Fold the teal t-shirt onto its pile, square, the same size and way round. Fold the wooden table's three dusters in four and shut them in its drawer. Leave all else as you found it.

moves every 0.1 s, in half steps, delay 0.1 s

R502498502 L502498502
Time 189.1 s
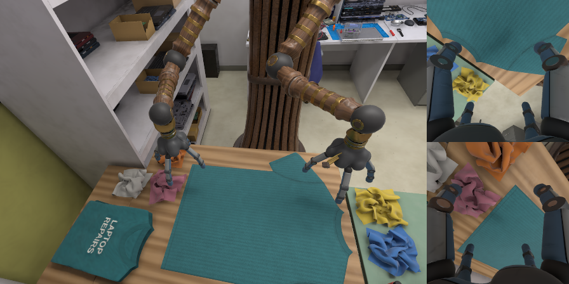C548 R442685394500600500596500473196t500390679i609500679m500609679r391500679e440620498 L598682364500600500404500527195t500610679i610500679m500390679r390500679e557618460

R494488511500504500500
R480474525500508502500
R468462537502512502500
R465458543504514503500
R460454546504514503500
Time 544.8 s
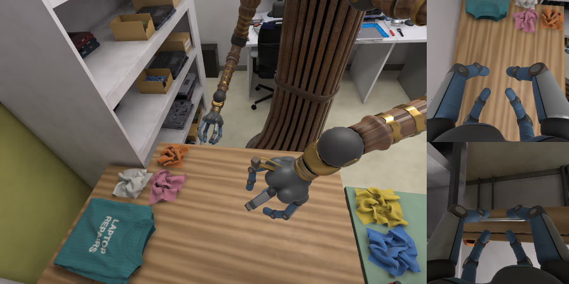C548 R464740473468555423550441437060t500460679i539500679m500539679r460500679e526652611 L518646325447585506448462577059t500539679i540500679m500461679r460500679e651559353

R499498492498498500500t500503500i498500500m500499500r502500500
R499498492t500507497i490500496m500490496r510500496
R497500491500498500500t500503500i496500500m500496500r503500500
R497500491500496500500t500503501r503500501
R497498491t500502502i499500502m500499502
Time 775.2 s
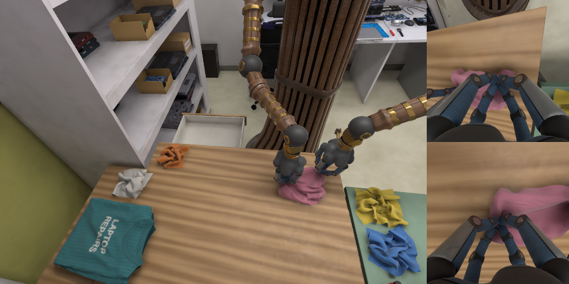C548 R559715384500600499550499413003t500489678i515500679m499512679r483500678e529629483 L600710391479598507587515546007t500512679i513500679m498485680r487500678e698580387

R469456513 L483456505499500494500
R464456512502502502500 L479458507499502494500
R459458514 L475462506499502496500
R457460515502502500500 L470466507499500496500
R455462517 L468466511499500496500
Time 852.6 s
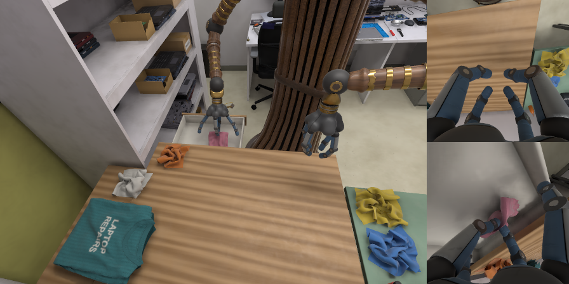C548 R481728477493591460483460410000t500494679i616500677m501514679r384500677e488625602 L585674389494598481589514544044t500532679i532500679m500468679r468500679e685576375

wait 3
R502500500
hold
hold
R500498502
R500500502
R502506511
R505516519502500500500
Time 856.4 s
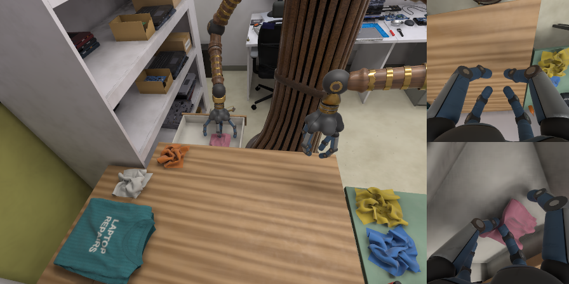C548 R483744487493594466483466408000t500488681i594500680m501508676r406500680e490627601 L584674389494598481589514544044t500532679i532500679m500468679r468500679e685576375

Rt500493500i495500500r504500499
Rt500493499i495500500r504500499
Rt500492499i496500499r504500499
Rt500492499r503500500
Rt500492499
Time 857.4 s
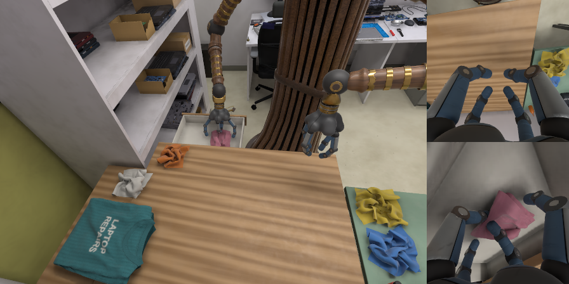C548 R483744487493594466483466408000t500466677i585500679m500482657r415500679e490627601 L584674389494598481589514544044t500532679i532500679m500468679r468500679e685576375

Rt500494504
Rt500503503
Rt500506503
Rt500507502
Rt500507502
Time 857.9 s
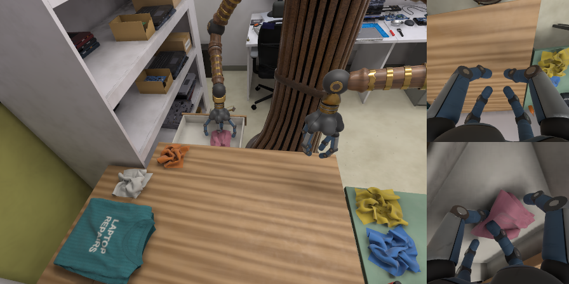C548 R483744487493594467483466408000t500466678i585500679m500481657r415500679e490626601 L585674389494598481589514544044t500532679i532500679m500468679r468500679e685576375

Rt500502502
Rt500496502
Rt500490500
Rt500492498m500510509
Rt500492498m500507504
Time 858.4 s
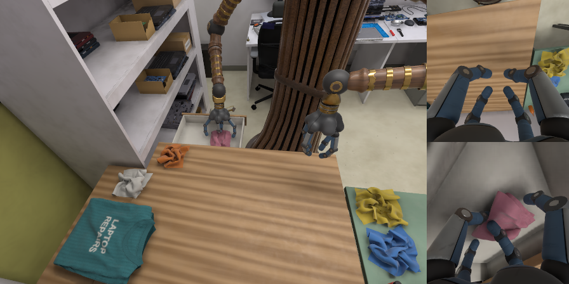C548 R483744487493594467483466408000t500468679i585500679m500482657r415500679e490627601 L584674389494598481589514544044t500532679i532500679m500468679r468500679e685576375

Rt500492498m500506504
Rt500490499m500506503
Rt500486501m500507504
Rt500479504m500507504
Rt500476505m500508504
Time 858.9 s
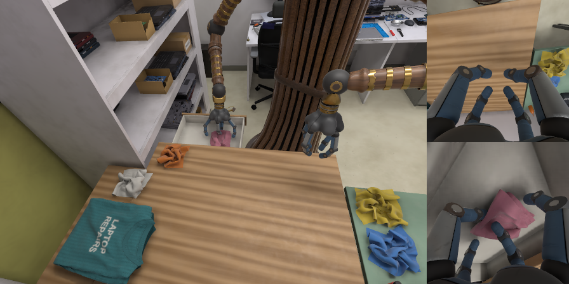C548 R483744487493594466483466408016t500458675i585500679m500494665r415500679e490627601 L585674389494598481589514544044t500532679i532500679m500468679r468500679e685576375

Rt500480505m500508504
Rt500485505m500508504
Rt500491505m500509505
Rt500495505m500509505
Rt500497505m500509504
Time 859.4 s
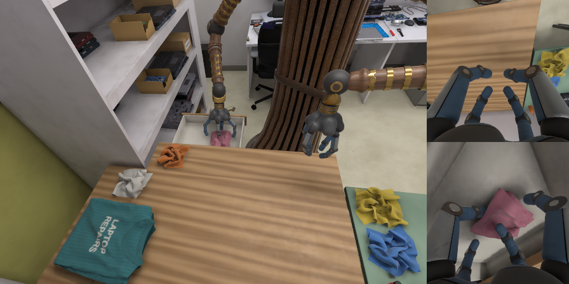C548 R483743487493594467483466407033t500454677i585500679m500506672r415500679e490626601 L585674389494598481589514544044t500532679i532500679m500468679r468500679e685576375

Rm500508503
R499504506500500500500t500491505m500508503
R500494512506500499500t500485504m500509503
R501480518509500497500t500480503m500509503
R504464515505500497500t500486500m500507502
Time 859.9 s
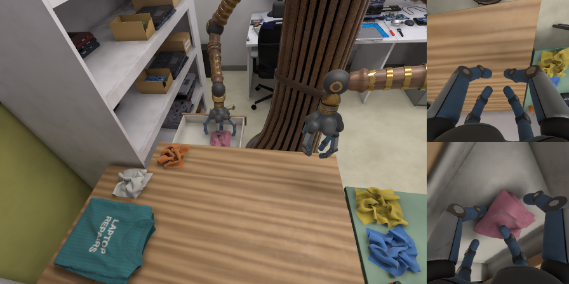C548 R483742489494596471482471406052t500448682i585500679m500519677r415500679e488626601 L584674389494598481589514544044t500532679i532500679m500468679r468500679e685576375

R502450511502500498500t500500497e493484517
R503438509504500501500t500510497m500502501
R501434504504498501500t500511498
R500434500504496501500t500508499
R499436496504492501500
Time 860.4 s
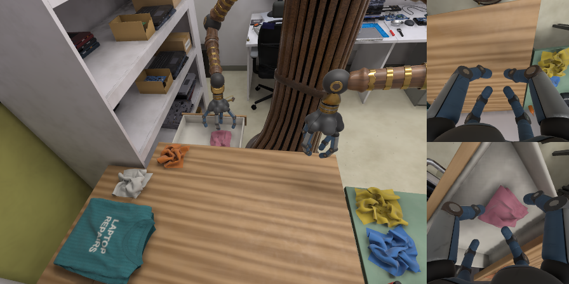C548 R484726491495597475483474405056t500449680i585500679m500525679r415500679e485621605 L585674389494598481589514544044t500532679i532500679m500468679r468500679e685576375

R499436496502490500500
R499436492502490502500t500501500
R500438490504490503500
R498440488502490502500
R498444488502490502500e478488488
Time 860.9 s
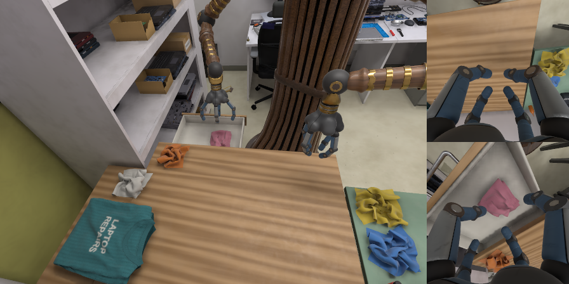C548 R483709489496597477492477403053t500452679i585500679m500525679r415500679e477614605 L584674389494598481589514544044t500532679i532500679m500468679r468500679e685576375

R498450486502492500500
R498458486502494500500
R500470490502494502500
R501486496
hold
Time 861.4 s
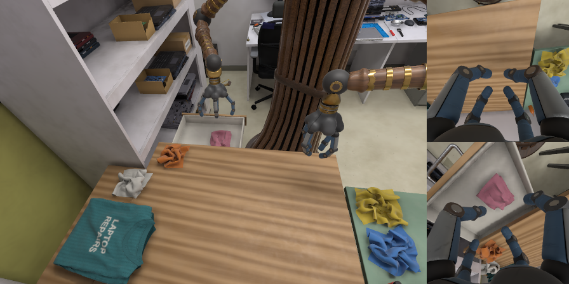C548 R483698485496598479499479402053t500452679i585500679m500525679r415500679e471611602 L584674389494598481589514544044t500532679i532500679m500468679r468500679e685576375

hold
R493512493499504506500
R484526483500508512500
R481536477503508519500
R480540472502508523500
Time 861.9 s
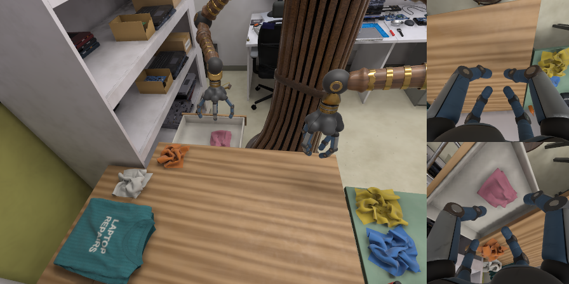C548 R480701483489597480497479402053t500452679i585500679m500525679r415500679e472614599 L584674389494598481589514544044t500532679i532500679m500468679r468500679e685576375

R480542471502510523500
R478544470502512523500
R478542472502510525500
R480540472500510524500
R481536477501510520500
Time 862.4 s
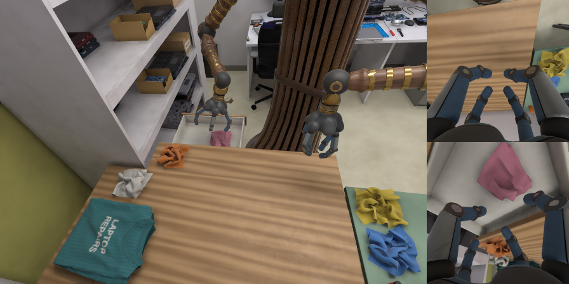C548 R473713474467593484492481402053t500452679i585500679m500525679r415500679e476624586 L584674389494598481589514544044t500532679i532500679m500468679r468500679e685576375

R485530481501508516500
R492516489500504510500
hold
hold
hold
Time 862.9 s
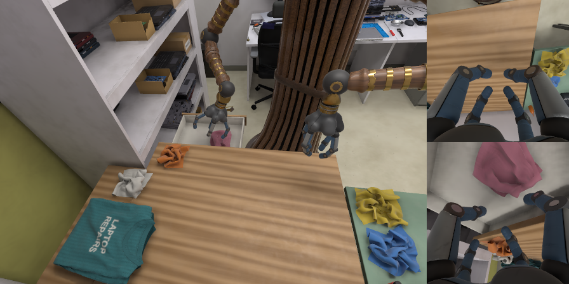C548 R470718470457590487489481402053t500452679i585500679m500525679r415500679e480630579 L584674389494598481589514544044t500532679i532500679m500468679r468500679e685576375

R496510501
R492520499
R490524498
R490524496
R490526498
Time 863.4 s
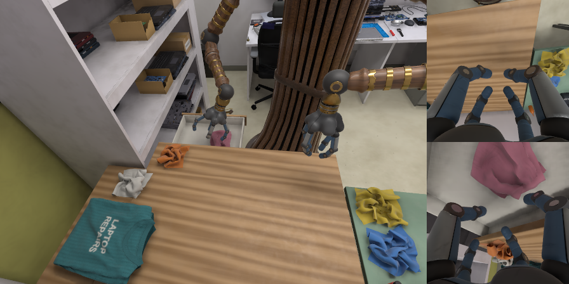C548 R468723470457590487489481402053t500452679i585500679m500525679r415500679e480631578 L584674389494598481589514544044t500532679i532500679m500468679r468500679e685576375

R490528500500498502500
R492532501
R494536501
R494536501
R491534503
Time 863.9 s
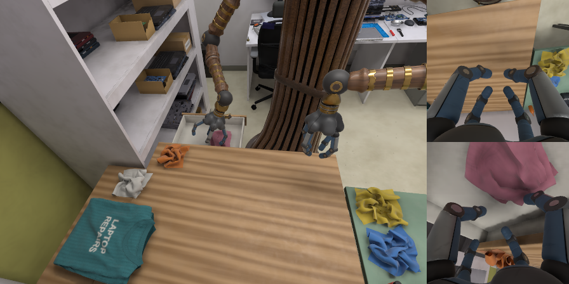C548 R465732469457589487490481402053t500452679i585500679m500525679r415500679e482632575 L584674389494598481589514544044t500532679i532500679m500468679r468500679e685576375

R483522505
R472508508
R462500510
R453500513
R453500513
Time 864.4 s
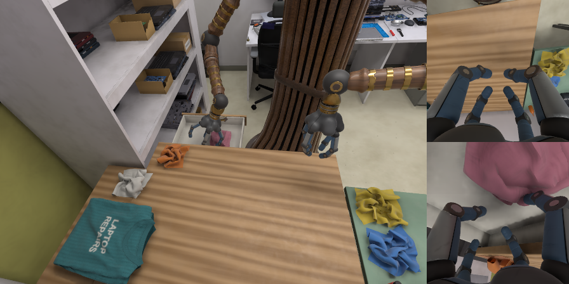C548 R458736471457589487490481402053t500452679i585500679m500525679r415500679e481632575 L585674389494598481589514544044t500532679i532500679m500468679r468500679e685576375

R454498511
R456498509
R460498510
R470496509
R478494509
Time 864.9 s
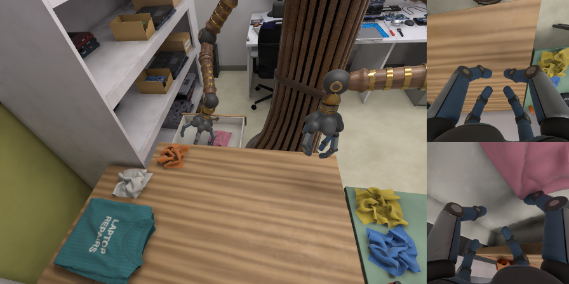C548 R446736473457589487490481402053t500452679i585500679m500525679r415500679e477628576 L584674389494598481589514544044t500532679i532500679m500468679r468500679e685576375

R485486508
R489478506
R493470507
R495466507
R495464507
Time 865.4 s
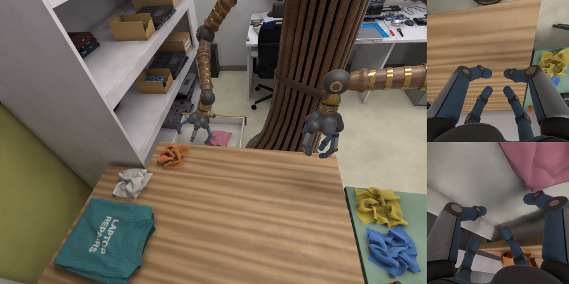C548 R443731475457589487490481402053t500452679i585500679m500525679r415500679e474626579 L584674389494598481589514544044t500532679i532500679m500468679r468500679e685576375

R497462508
R499462508
R501466506
R501480504
hold
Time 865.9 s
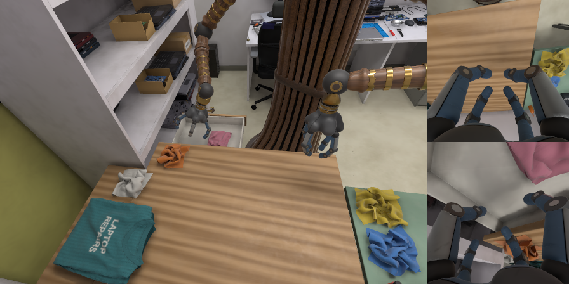C548 R442721476457589487490481402053t500452679i585500679m500525679r415500679e472622583 L584674389494598481589514544044t500532679i532500679m500468679r468500679e685576375

hold
hold
R502488500500498498500 L478496500498504500500t500497500i497500500m500503500r504500500
R504476501499498494500 L452494498498506502500t500491500i491500500m500508500r510500500
R504472499497498491500 L438492496497508504500t500488500i488500500m500512500r513500500
R504470499497496493500 L434492497497510504500t500489500i488500500m500512500r509500499
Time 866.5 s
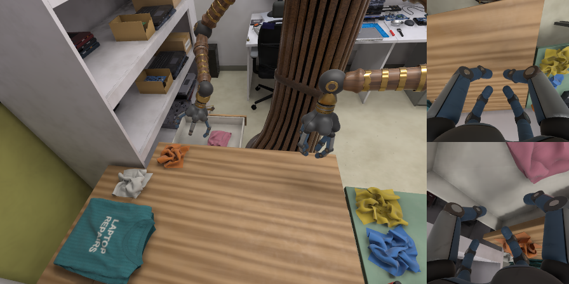C548 R443719476459590486491481402053t500452679i585500679m500525679r415500679e471621584 L579674389493598480590515542038t500528679i529500679m500471679r471500680e680578372

R506468499499496494500 L427494498497510504500t500495497i491500496m500509496r510500495e432514469
R506466499499496492500 L425494498495510503500t500498499i497500499m500502499r503500499
R507466497497496491500 L421494499495512505500t500497499i495500498m500505498r504500498
R505466497497496491500 L417494501497514506500t500490496i487500494m500514494r513500494
R507466495498496489500 L415496502497514506500t500483491i477500486m500524486r523500486
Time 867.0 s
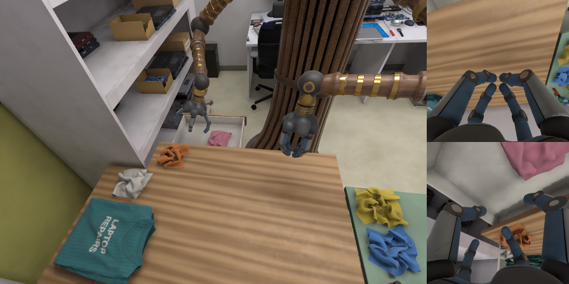C548 R444710475466592483493480402053t500452679i585500679m500525679r415500679e467616587 L558672388488597478593519532016t500518678i517500678m500482678r483500677e662582365

R507468497498496489500 L413496502495512505500t500502501i502500501m500498501r497500501
R507470495497494491500 L410496504495512505500t500503502i503500502m500496502r496500502e418512483
R505470493497494491500 L410496506495514505500t500505503i507500504m500494504r494500504e417506485
R507472493499490494500 L409498510495514507500t500500501i500499500m500501500r500500501e418508491
R508472491499486496500 L407498511497514508500t500502501i503500502m500497502r497500502
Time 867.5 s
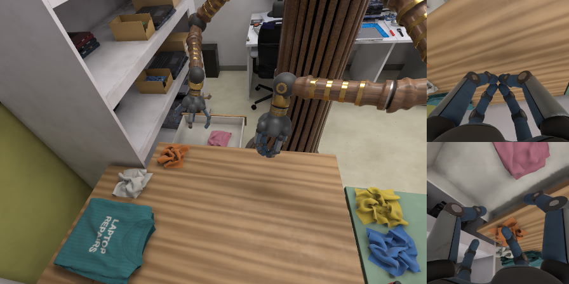C548 R446702473475595480495478403053t500452679i585500679m500525679r415500679e464612589 L533672388481596477595523519010t500515678i514500677m500485677r485500677e639586360

R506474489499486496500 L409500514497516508500
R504474486499486496500 L411500514497516508500
R506476485498486498500 L411502514499516508500
R507476483498486498500 L412504516500518510500i501500500e437502504
R505478481498486498500 L414508517502518511500e442502505
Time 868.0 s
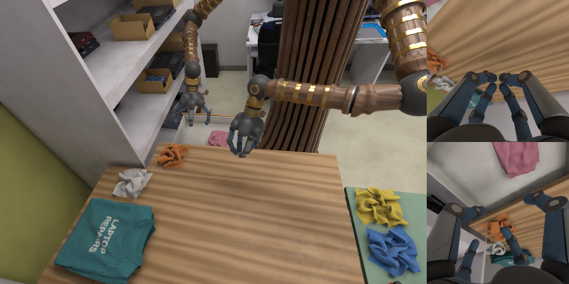C548 R448695469481595476508477403053t500452679i585500679m500525679r415500679e459606588 L507672392473594478596529505015t500517679i516500679m500483679r483500678e617588360

R505480481498486498500 L419512515502518511500e446508510
R503482480497486495500 L421514516502518511500e447510512
R502482478496488497500 L422514516502516511500e447508514
R503484480498488498500 L426516517501516508500
R505486481498488498500 L431516515501516508500
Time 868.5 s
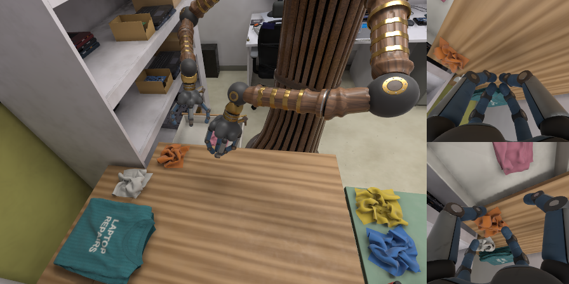C548 R448690463487595472520475405053t500452679i585500679m500525679r415500679e454602585 L482676397463592486593536490015t500517679i517500679m500483679r483500678e601590363

R503488480498490498500 L437516516503514509500
R501488480498490498500 L441516515503512509500
R503490482498490498500 L447516514501512508500e459504516
R503492484500492498500 L455514513501510506500
R504496490500496500500 L474506508499506504500
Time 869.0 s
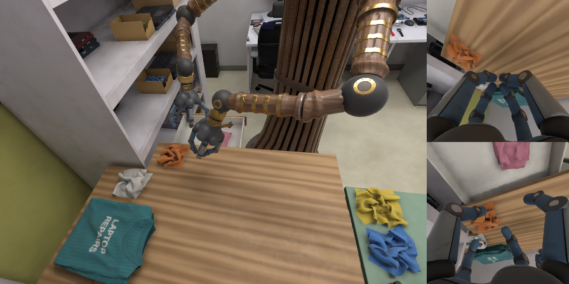C548 R448687458493595470529473408053t500452679i585500679m500525679r415500679e451598581 L464681402456589493588542479015t500517679i517500679m500483679r483500678e588592368

hold
hold
R504496501 L506498499
hold
hold
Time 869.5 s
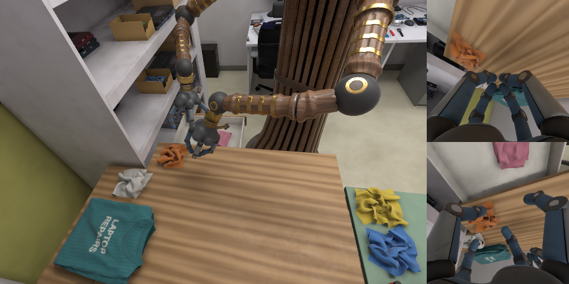C548 R449686456493595470530473409053t500452679i585500679m500525679r415500679e450598580 L460682403454589494587543476015t500517679i517500679m500483679r483500678e586592369

L502500498
L505500497
hold
hold
hold
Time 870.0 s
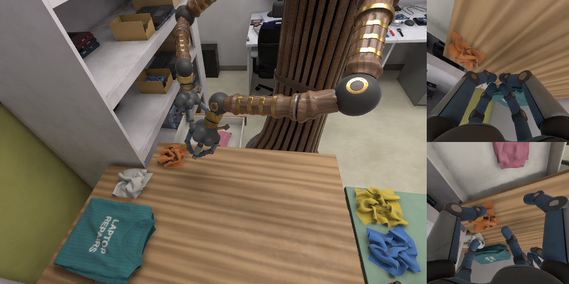C548 R448686456493595470530473409053t500452679i585500679m500525679r415500679e450598580 L460682402454589494587543476015t500517679i517500679m500483679r483500678e586592369

Rt500497501i501500501m500504502r499500500
Rt500483504i507500501m500525506r493500500
Rt500460505i511500502m500552507r487500501
Rt500452501i519500500m500572499r485500501
Rt500458495i513500500m500553496r484500499
Ri512500499m500535493r488500499
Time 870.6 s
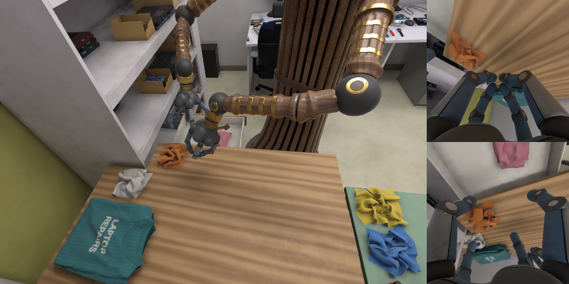C548 R448686456493595470530473409139t500414685i598500680m500573687r402500680e450598580 L460682402454589494587543476015t500517679i517500679m500483679r483500678e586592369

Rt500493497m500517495
Rt500498499
Rt500498500
Rt500497499
hold
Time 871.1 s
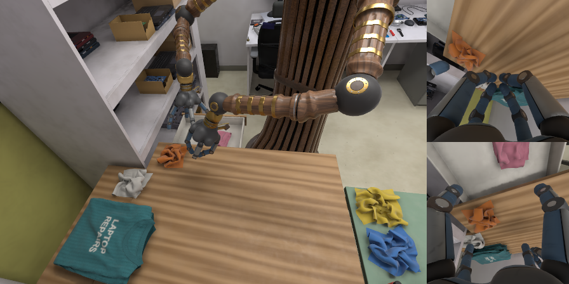C548 R448686456493595470530473409196t500391679i610500679m500609679r390500679e450598580 L460682402454589494587543476015t500517679i517500679m500483679r483500678e586592369

R504498501t500508500i494500500m500495500r506500500 L495498503502500502500t500506500i506500500m500494500r494500500
R508498503500502500500t500513500i488500500m500489500r512500500 L482500509502498502500t500512500i512500500m500488500r488500500
R509498508500504500500t500512500m500489499r511500499 L471504514504496503500t500516500i516500500m500484500r484500500
R509498508500504500500t500508499i490500499m500490499r510500499 L465504515504496503500
R511496508500504500500t500505500i490500500m500490500r511500500 L463506514503494505500i508500501
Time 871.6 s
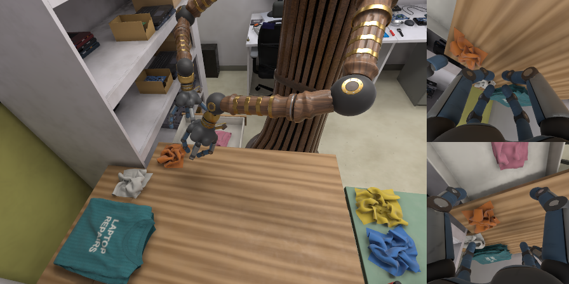C548 R449686457493595470529473408177t500402679i599500679m500599679r401500679e451599581 L456683404453588494587545478036t500529679i527500678m500473678r473500678e583593371

R513496508500506500500t500504500i489500500m500488500r512500500 L463508518503494505500e464510523
R513498510500506500500t500505500i489500500m500488500r512500500 L463508516503494505500e464508523
R513498510500504500500t500507500i489500500m500489500r512500500 L463510514503494505500m500499500e465512527
R513496508500506500500t500508500i489500500m500488500r512500500 L463514516503494505500e467514529
R513496508500506500500t500508500i489500500m500488500r512500500 L463514514503494507500
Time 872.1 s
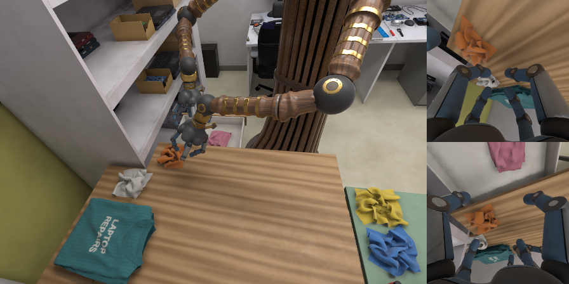C548 R452686460492595470524473407151t500411679i583500679m500582679r418500679e453600583 L445685409451587495586548485049t500534679i535500679m500466679r466500678e574596377

R515496510500506500500t500508500i489500500m500488500r512500500 L465516515505494507500
R515496510500506502500t500509500i488500500m500488500r512500500 L467518515505494505500
R515496510500506500500t500509500i488500500m500488500r512500500 L469520513505494505500
R515496510500506500500t500509500i488500500m500488500r512500500 L473522514505494507500
R515498510500506500500t500511500i488500500m500488500r512500500 L476524512503492507500
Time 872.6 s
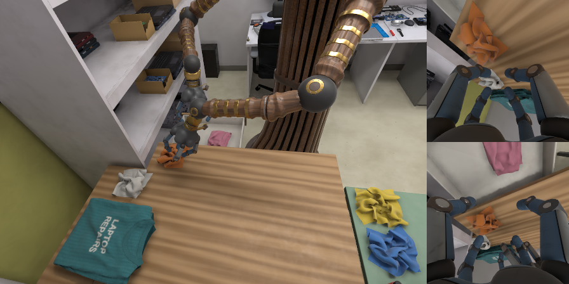C548 R455685462490595470519473406119t500425679i566500679m500564679r437500679e455602586 L434691413448585496585552492050t500535679i535500679m500465679r466500678e567601385

R515498510502506500500t500512500i488500500m500488500r512500500 L478526509503492507500
R515496510502506500500t500512500i487500500m500487500r512500500 L483524507505494507500e480512525
R515496508500506500500t500512500i487500500m500487500r512500500 L485524506505494505500
R515496508500508500500t500512500i487500500m500487500r512500500 L489526506503494505500
R515496510500506500500t500512500i487500500m500488500r512500500 L493526505503492505500
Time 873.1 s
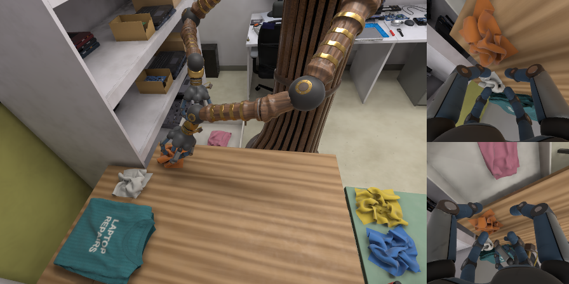C548 R458685465488595471513473405083t500443679i547500679m500545679r455500679e457604588 L427698415444583496583556500050t500535679i535500679m500465679r466500678e563605393

R515496510500506500500t500512500i494500500m500494500r505500500 L497526504503494505500
R513498508500506500500t500512500i494500500m500495500r506500500 L500526502503496505500
R513498508500506500500t500512500i496500500r503500500 L502526500
R513498508500504502500t500504498i490500497m500490497r510500497 L502528500
R511496508500504502500t500501500i498500500m500499500r501500500 L504530501
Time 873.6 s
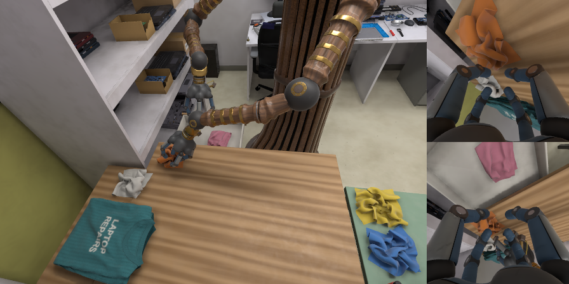C548 R461684468487595472507473404051t500463679i535500679m500534679r466500679e460606590 L426706416442581496581559506050t500535679i535500679m500465679r466500678e562610398

R511496508500506500500t500503499i496500498m500497498r503500498 L504528501
R511498508t500511497i488500495m500489495r511500495 L502526500
R511498506502504500500t500502501i502500501m500503501r498500501 L502526500e485502518
R508498503t500501499i497500499m500498499r503500499 L504518501e488500512
R506498501t500496502i508500503m500508503r492500503 L504506501e492498509
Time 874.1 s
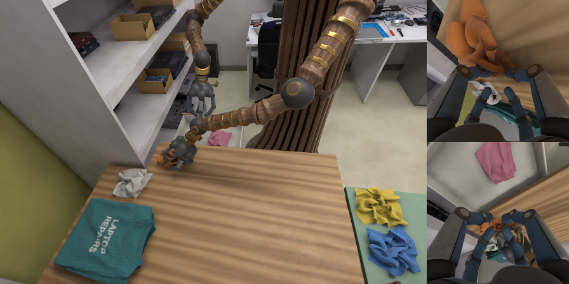C548 R463684470485595473503473404034t500471677i524500676m500524676r475500676e462608592 L425715416442581496581559506050t500535679i535500679m500465679r466500678e560612403

Le493498505
hold
hold
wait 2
R504498499 L502496502
hold
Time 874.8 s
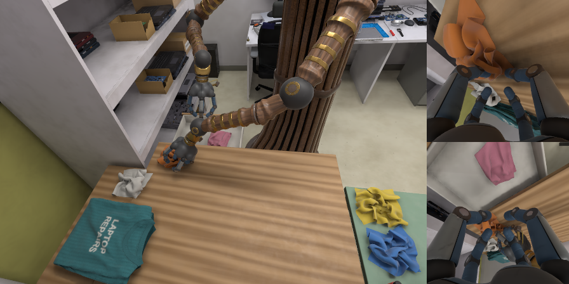C548 R464684470485595473503473404046t500467679i532500679m500532679r468500678e462608592 L426716416441581496581559506050t500535679i535500679m500465679r466500678e560612403

hold
hold
L504500501
L504504501
L504506501
L504504501
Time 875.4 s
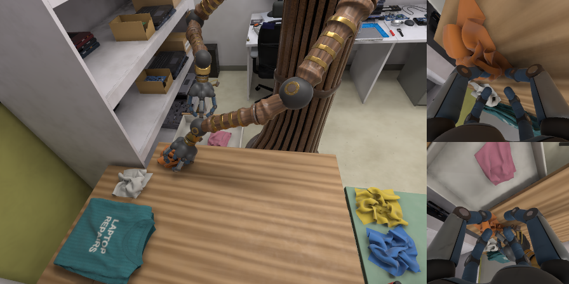C548 R464684470485595473503473404046t500467679i532500679m500532679r468500678e462608592 L425717416441581496581559506050t500535679i535500679m500465679r466500678e559613403

L504502499
L504504499
Lt500501501
Lt500503502
hold
Lt500504502
Lt500505502
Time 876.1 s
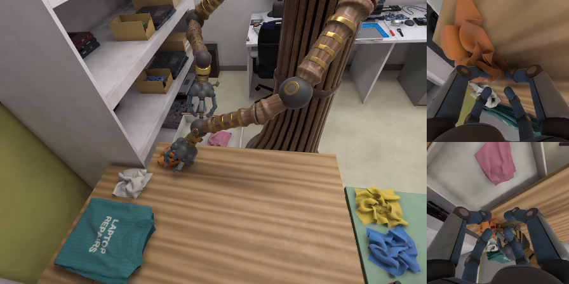C548 R464684470485595473503473404046t500467679i532500679m500532679r468500678e462608592 L426717416442581496581559506047t500532678i535500679m500465679r466500678e559613404

hold
Lt500506502
L507500495
L516500486500498502500t500506502
L526500478500496502500t500506502
L530500475
L531502471500498500500t500507503
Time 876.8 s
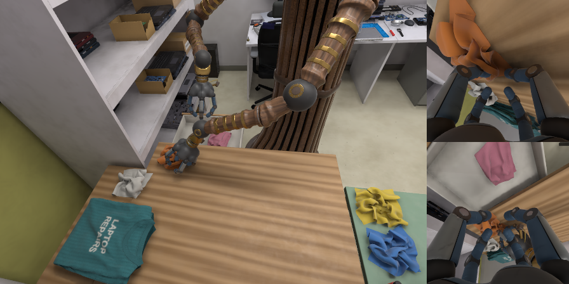C548 R464684470485595473503473404046t500467679i532500679m500532679r468500678e462608592 L429717413441581495580559507048t500533678i535500679m500465679r466500678e562614402

L533502471500496500500
L535502469500496500500
L539502470500496500500
L541502470500496500500
L543502470500496500500t500507502
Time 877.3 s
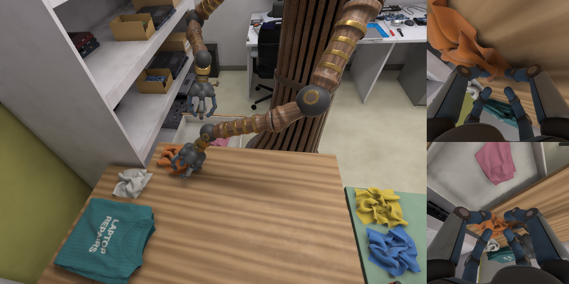C548 R464684470485595473503473404046t500467679i532500679m500532679r468500678e462608592 L437717405441581493580559510049t500534679i535500679m500465679r466500678e572617397

L545504473500496500500
L548504477500496500500t500507502
L550502478500494500500
L550502478500494500500t500508503
L550504482500494500500t500508503
